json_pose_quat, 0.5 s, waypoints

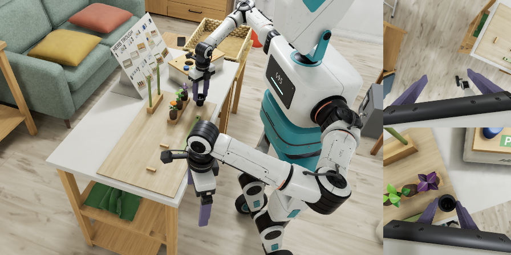R 307 -394 862, 0 1 -100, -88 -47 0, 55. L 504 327 1088, 0 0 -100, 0 -100 0, 128. Base. Camera 660 810 1874, -18 -69 -70, -98 22 4
{"right": {"position": [0.307, -0.394, 0.862], "rotation": [0.002, -0.858, 0.514, 0.001], "gripper": 0.055}, "left": {"position": [0.504, 0.327, 1.088], "rotation": [0.000, 1.000, 0.001, 0.000], "gripper": 0.128}, "base": [0.000, 0.000, 0.000]}

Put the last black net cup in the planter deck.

{"right": {"position": [0.298, -0.415, 0.903], "rotation": [0.002, -0.838, 0.546, 0.001], "gripper": 0.045}}
